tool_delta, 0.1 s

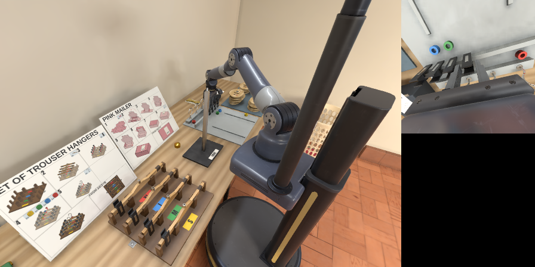R 88 697 1241, -1 100 1, -49 0 -87, 34. Base. Camera 776, 2 60 80, 100 -4 0

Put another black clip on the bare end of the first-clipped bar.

R500500499500500500466
